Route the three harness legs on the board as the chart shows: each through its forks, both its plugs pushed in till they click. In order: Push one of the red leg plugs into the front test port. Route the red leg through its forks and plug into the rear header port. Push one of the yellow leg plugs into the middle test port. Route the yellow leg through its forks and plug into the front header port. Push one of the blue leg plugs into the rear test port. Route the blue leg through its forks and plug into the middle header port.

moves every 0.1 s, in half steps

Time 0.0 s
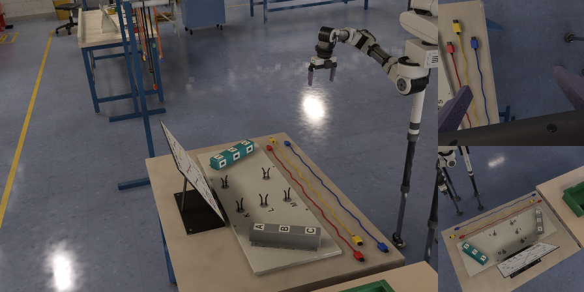C527 R603691763492599508591504541110e664660825

hold
R500494500
R500480500e500482500
R500464500e500464500
R500454500e500452500
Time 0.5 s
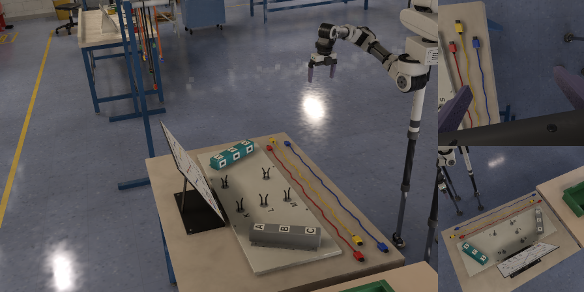C527 R603687763492599508591504541110e664656825

R500456500e500454500
R500466500e501464502
R500484500
hold
hold
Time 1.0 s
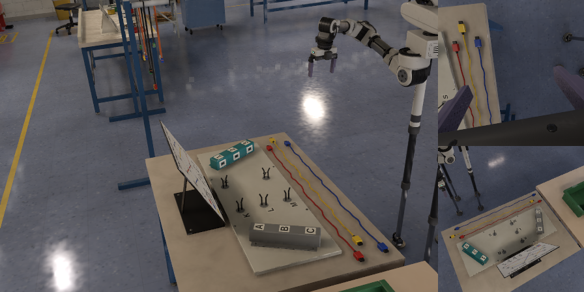C527 R603681763492599508591504541110e664649825

hold
R500498500
hold
B501501500
B504505500
B509511500
B515517500
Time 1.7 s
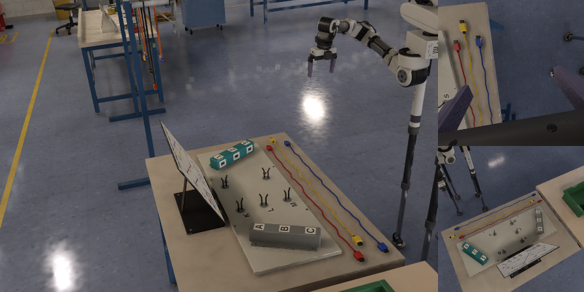C527 R602680762491599508591504541110e663649823

B520523500
B524528500
B528533500
B532537500
B535540500
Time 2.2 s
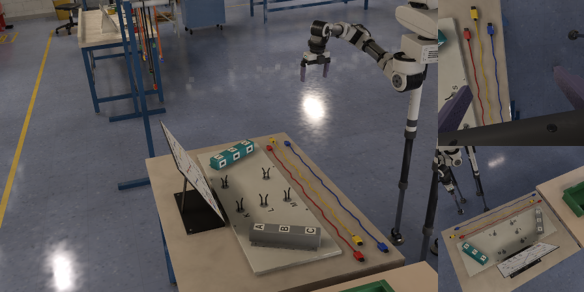C527 R590680746491599508591504541110e651649807

B536542500
B538544501
B539545501
B539546500
B538545500
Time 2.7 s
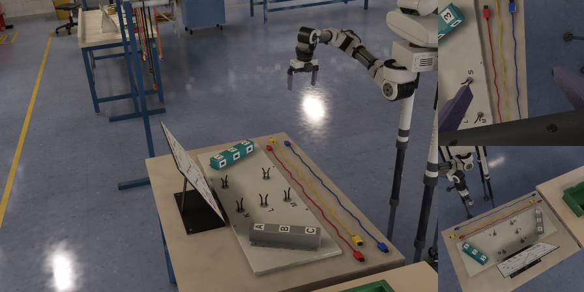C527 R573681722492599508591504541110e634649784

B537544500
B536541500
B533538500
B530534500
B525530500
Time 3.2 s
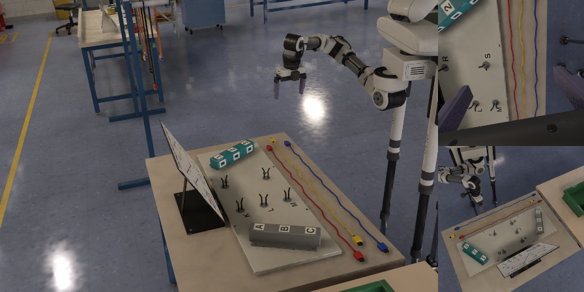C527 R557681700492599508591504541110e618649762

B521525500
B517520500
B512514500
B507508500
hold
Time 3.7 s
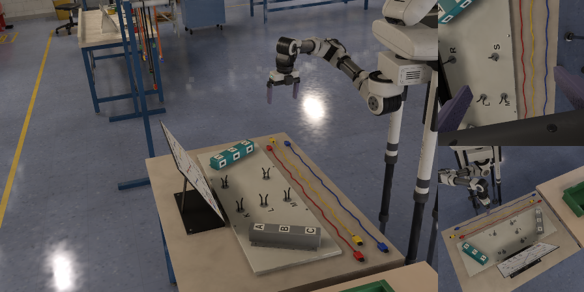C527 R550681691492599508591504541110e611649752

hold
hold
hold
hold
R496534527512502504460
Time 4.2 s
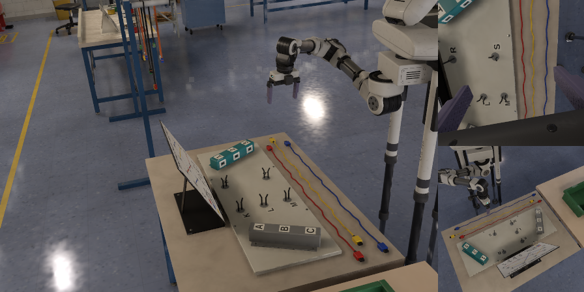C527 R550681691491599509591504541110e611649752

R492568556524504508460
R490586572530506509460
R490584572531506510500
R490584572533506509460
R492584570533506509468
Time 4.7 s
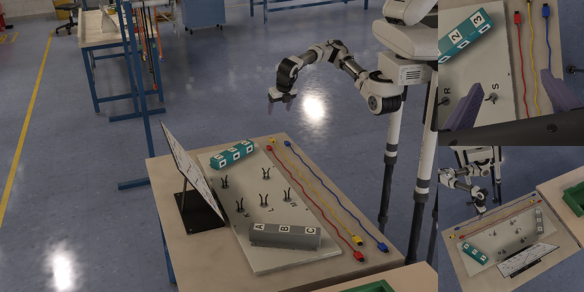C527 R547700706485594532593502538077e616652756

R492582570531506510500
R491582569531506510500e504516509
R491582569531506510500e494522506
R491582569531506510500
R491582569531506510500
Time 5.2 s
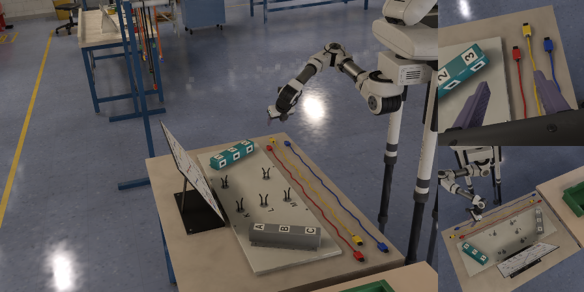C527 R545723726480578559595500532060e616656757

R491580569533506509500
R491578566533506509500
R492576563530504509500
R493576553522504507500
R493574543511502505500
